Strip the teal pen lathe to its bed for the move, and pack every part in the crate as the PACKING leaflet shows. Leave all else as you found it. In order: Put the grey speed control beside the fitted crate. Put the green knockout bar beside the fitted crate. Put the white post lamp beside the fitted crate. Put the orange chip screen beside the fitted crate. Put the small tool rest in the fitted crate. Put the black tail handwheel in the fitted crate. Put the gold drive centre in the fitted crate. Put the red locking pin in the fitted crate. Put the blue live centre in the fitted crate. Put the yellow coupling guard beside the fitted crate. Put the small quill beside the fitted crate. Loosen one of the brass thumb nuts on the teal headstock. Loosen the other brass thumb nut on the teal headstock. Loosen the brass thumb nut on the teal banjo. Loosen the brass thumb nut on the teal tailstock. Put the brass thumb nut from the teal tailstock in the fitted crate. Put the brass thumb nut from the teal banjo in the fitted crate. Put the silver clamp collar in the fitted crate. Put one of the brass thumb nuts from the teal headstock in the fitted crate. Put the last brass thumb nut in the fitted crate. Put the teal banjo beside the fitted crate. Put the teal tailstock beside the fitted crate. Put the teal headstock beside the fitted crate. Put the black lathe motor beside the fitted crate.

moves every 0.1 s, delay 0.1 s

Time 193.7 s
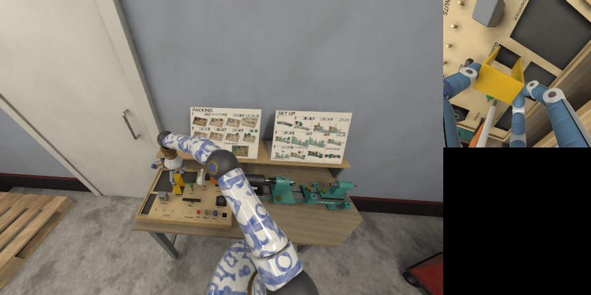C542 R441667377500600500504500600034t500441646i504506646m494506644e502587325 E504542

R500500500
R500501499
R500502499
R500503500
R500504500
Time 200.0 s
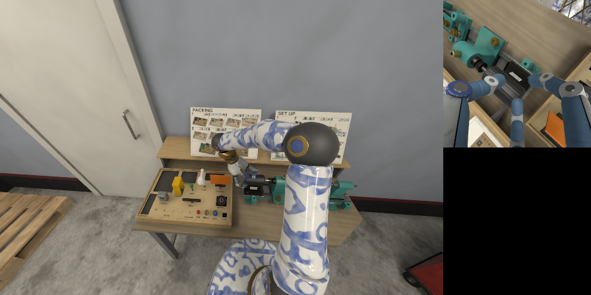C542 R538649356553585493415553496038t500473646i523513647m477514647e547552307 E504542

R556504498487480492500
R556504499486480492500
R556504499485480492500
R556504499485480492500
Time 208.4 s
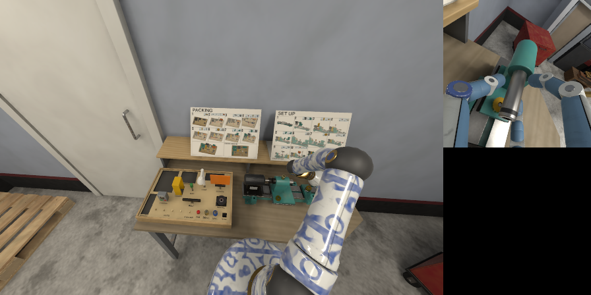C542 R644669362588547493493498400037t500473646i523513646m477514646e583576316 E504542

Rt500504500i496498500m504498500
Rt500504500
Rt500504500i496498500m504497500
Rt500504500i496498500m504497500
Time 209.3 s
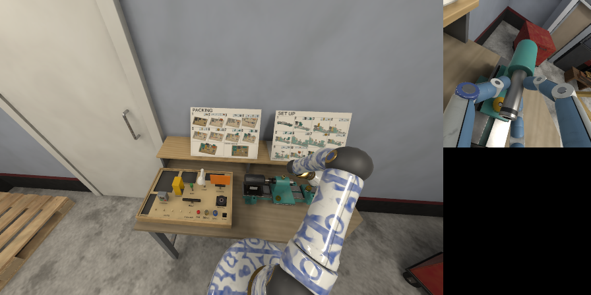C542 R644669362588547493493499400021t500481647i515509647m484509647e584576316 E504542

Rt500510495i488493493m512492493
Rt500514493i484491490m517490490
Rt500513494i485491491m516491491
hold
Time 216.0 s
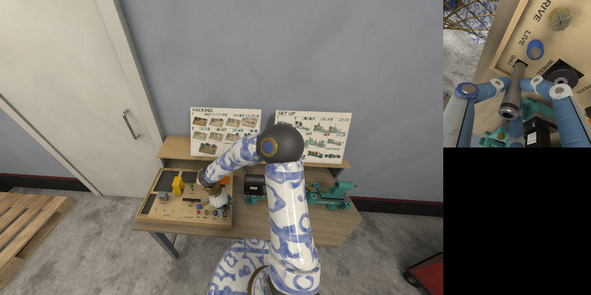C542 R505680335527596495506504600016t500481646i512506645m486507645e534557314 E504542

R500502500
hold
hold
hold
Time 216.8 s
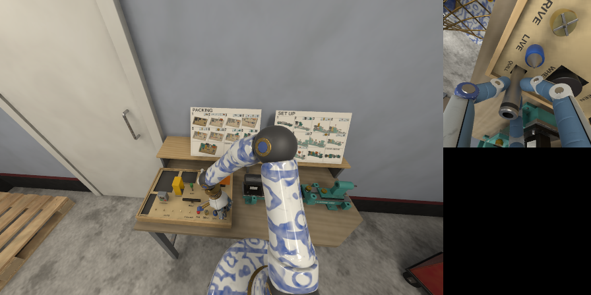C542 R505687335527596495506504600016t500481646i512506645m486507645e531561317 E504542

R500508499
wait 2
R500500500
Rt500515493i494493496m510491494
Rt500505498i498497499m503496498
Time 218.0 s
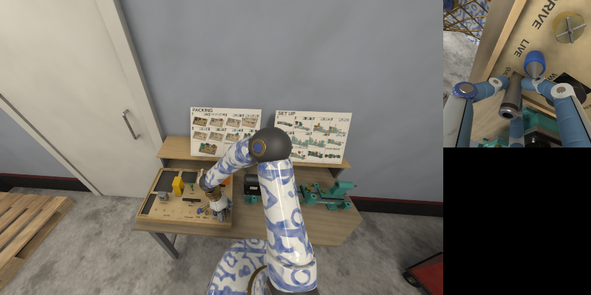C542 R505689335527596495506504600022t500478647i514507646m484508646e530562318 E504542

Rt500499499i505503500m497502500
Ri504503501m497502501
Rt500501500m498502501
hold
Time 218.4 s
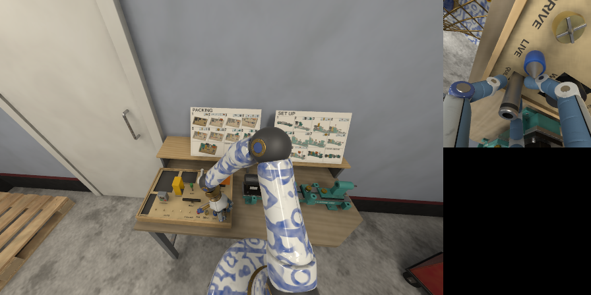C542 R505689335527596495506504600030t500476646i520511646m480510647e530562318 E504542

Ri501501500m499501500
hold
Rm500501500
R500498500
R501488500
R501476500
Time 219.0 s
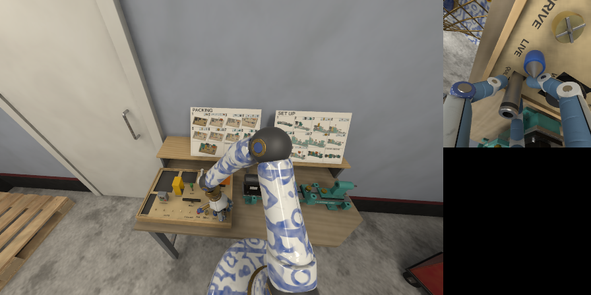C542 R505687335527596495506504600031t500477647i520512646m479512647e531561317 E504542

R500465499e513481481
R500461500
R500467500
R500477500
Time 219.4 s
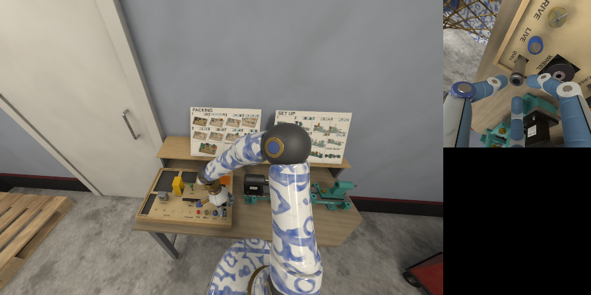C542 R505674335527596495506503600031t500477647i520512646m479512647e535554311 E504542

R500488500
hold
hold
hold
Rt500503500i500500501m500500501
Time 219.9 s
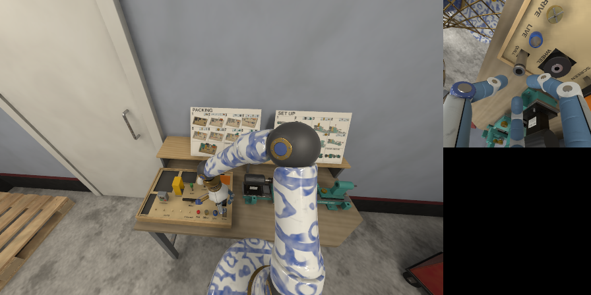C542 R505669335527596495506504600031t500477647i520512646m479512647e536551307 E504542

Rt500517500i499501504m500499504
Rt500536496i500503508m499500507
Rt500548486i493500507m505496507
Rt500540483i492499504m507496504
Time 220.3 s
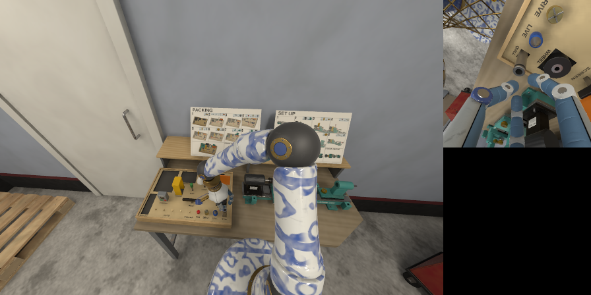C542 R505669335527596495506504600020t500502646i522514653m478512653e536551307 E504542

Rt500521488
Ri496499500m504498500
Rt500500499i498499499m502499499
Rt500489508i491493491m504498493
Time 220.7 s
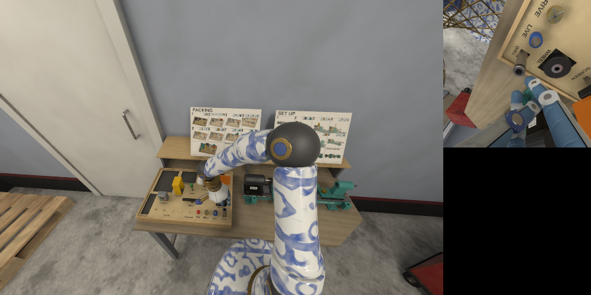C542 R505669335527596495506504600029t500532632i514513655m485508655e536551307 E504542

Rt500479513i497495477m504498477
Rt500477512i504498461m499501461
Rt500478509i510503466m494504465
Rt500481508
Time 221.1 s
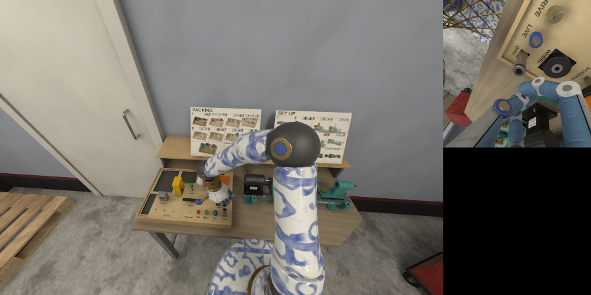C542 R505669335527596495506504600013t500513642i514506621m486506621e536551307 E504542

Rt500489504i502503488m498504488
Rt500496501i502502495m498502495
hold
R506500501500499501500
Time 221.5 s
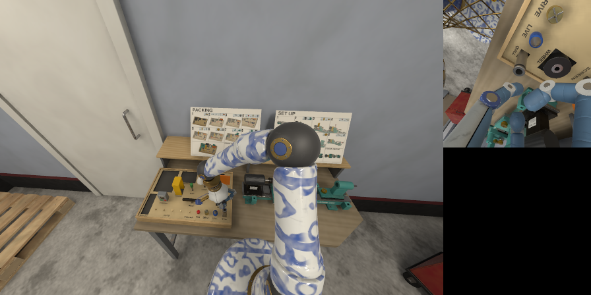C542 R505669335527596495506504600009t500501647i516510609m484509609e536551307 E504542

R516501502501500502500
R530501503503500504500
R543502505504500506500
R552503506505500507500
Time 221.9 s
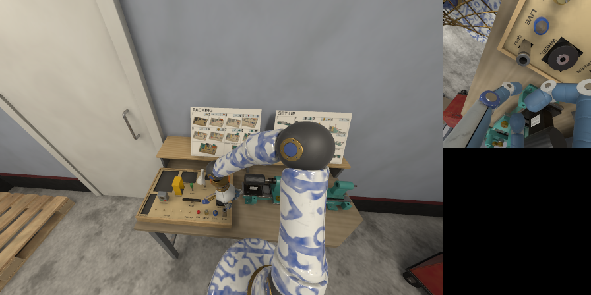C542 R514670336523597497506501600009t500500647i516510609m484510609e540549304 E504542

R554503506505501507500e527490478
R554503506505501507500e527492479
R555503506505500507500e526495481
R555503506505500506500e526497483
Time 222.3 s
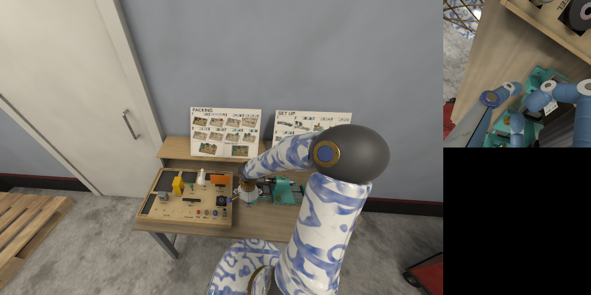C542 R536672339512599504507495600009t500500647i516510609m484510609e551545294 E504542

R554503506505501506500e529500485
R555503506505501506500e533503486
R555503506505501507500
R552503505505500506500
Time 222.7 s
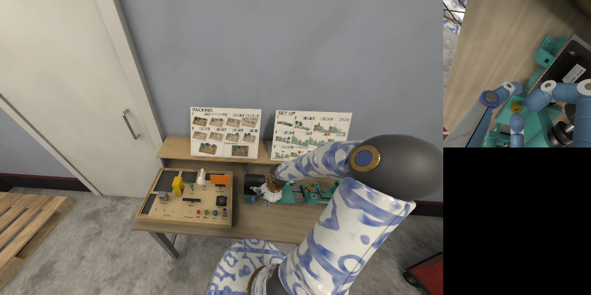C542 R559673342502599511509489599009t500500647i516510609m484510609e564545288 E504542

R547503504505500505500
R536505504504501504500
R521510502
R509510501501500501500
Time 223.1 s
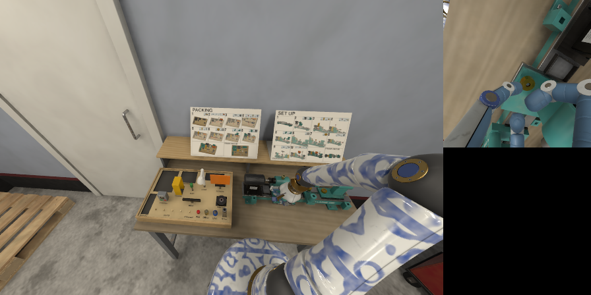C542 R576675344494598517511483598009t500500647i516510609m484510609e580549283 E504542

hold
hold
hold
hold
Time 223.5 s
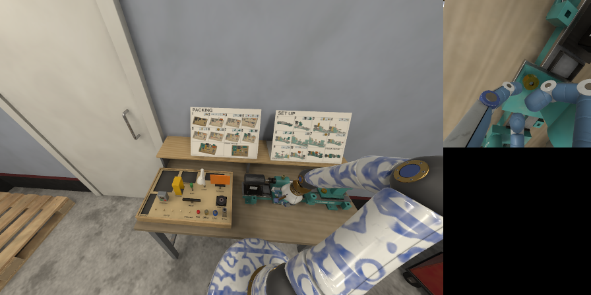C542 R577677344493598518510483598009t500500647i516510609m484510609e583551283 E504542

hold
R495504501
R489508502
R487511503
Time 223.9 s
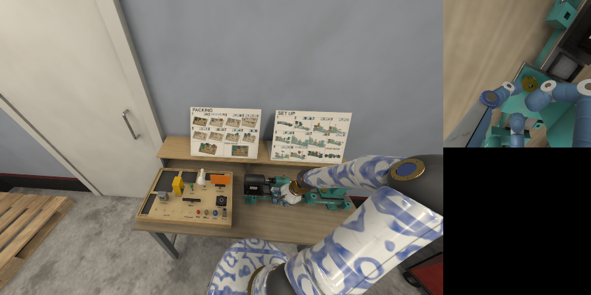C542 R576678344493598518511483598009t500500647i516510609m484510609e582551284 E504542

R488511504
R490508505
R491505507
R494503507
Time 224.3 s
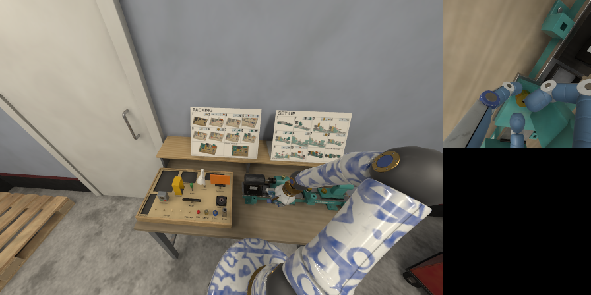C542 R571682346493598518511483598009t500500647i516510609m484510609e580552290 E504542

R497502507
hold
R500500501
hold
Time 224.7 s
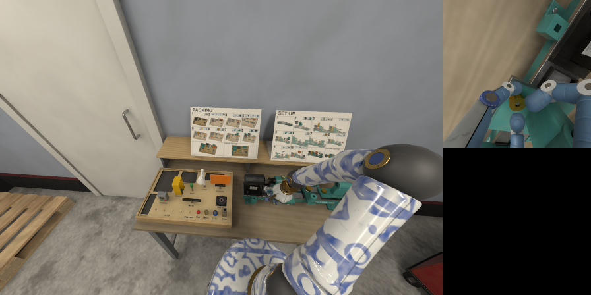C542 R570683348493598518510483598009t500500647i516510609m484510609e580553293 E504542

hold
R502499504
R505499506
R511500502
R517500497
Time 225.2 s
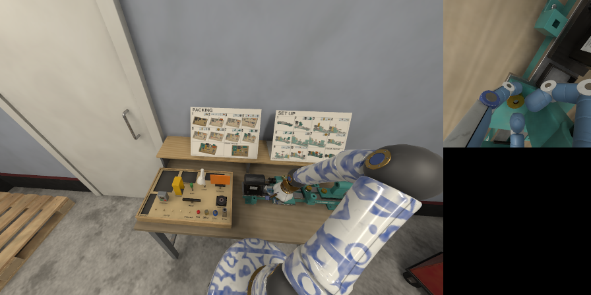C542 R572683350493598518510483598009t500500647i516510609m484510609e580554293 E504542

R522500497
R524500500t500503498
R514501494t500506497
R498500485t500507496
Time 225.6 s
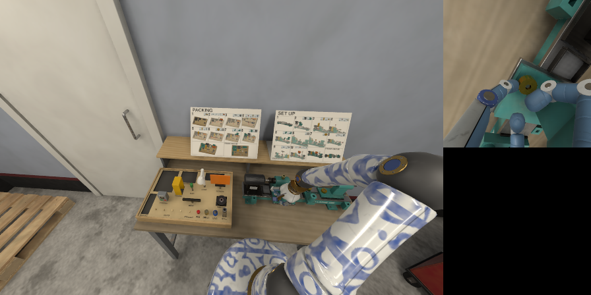C542 R579683348493598518510483598012t500496649i516510609m484510609e585555290 E504542

R482499488
R474500499t500501500e485494509
R480500512t500499501e491500513
R492500519e499505512
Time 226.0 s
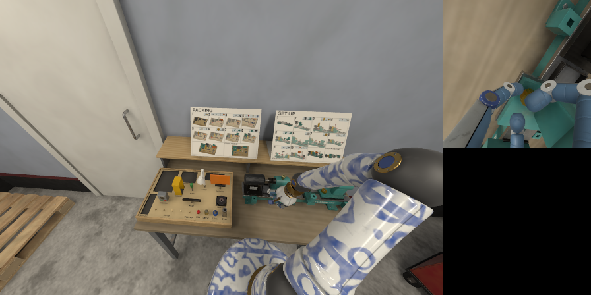C542 R572683346493598518510483598010t500501646i516510609m484510609e581553290 E504542

R506500511e506505503
R516500500e511504493
R522499497e514504490
R525500500e514505492
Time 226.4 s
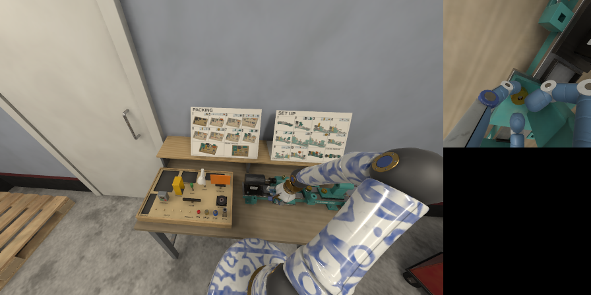C542 R575683349493598518510483598012t500496648i516510609m484510609e583554292 E504542

R514501494t500506497e506500492
R498500485e496494492
R482499487e486491500
R475500499e482493510
